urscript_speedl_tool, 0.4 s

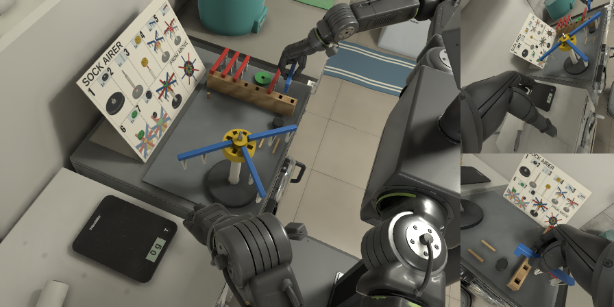R 222 761 776, -3 97 -22, -96 3 26, 7, tips 12 28 104, 19 48 105, 5 48 105, -8 34 49, -18 33 44. L 22 595 219, 4 100 -8, 50 -8 -86, 81, tips 13 10 103, 18 -89 104, 3 -90 105, -11 -90 102, -24 -88 86. Base. Camera 939, 6 83 55, 100 -7 0

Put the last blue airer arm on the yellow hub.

speedl(in_tool([0.216, 0.127, -0.079, 0.30, -0.19, -0.60]), a=5) # right
rq_move(255) # right
set_thumb([0.000, 0.000, 0.000]) # right
set_index([0.000, 0.000, 0.000]) # right
set_middle([0.000, 0.000, 0.000]) # right
set_ring([0.000, 0.002, -0.004]) # right
set_little([-0.001, 0.003, -0.001]) # right
speedl(in_tool([-0.002, -0.002, 0.001, 0.00, 0.00, 0.00]), a=5) # left
rq_move(0) # left
set_thumb([0.000, 0.000, 0.000]) # left
set_index([0.000, 0.000, 0.000]) # left
set_middle([0.000, 0.000, 0.000]) # left
set_ring([0.000, 0.000, 0.000]) # left
set_little([0.000, 0.000, 0.000]) # left
set_base([0.000, 0.000, 0.000])
